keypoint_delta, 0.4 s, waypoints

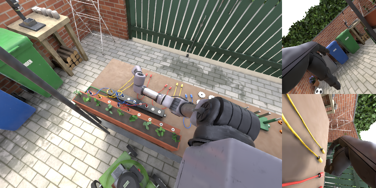R -12 738 631, 40 75 53, -69 -13 71, 5, tips 15 32 108, 22 61 110, 5 44 74, -11 40 66, -27 37 60. L -374 644 -237, -50 83 24, 66 54 -52, 96, tips 15 12 123, 26 -105 124, 5 -106 125, -16 -106 122, -40 -102 103. Base. Head -63 60. Camera 782, 0 87 50, 100 0 0

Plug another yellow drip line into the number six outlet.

R499529499497499504503501498t500502500i500498499m500500500r500500500l500500499 L500500500 E500500
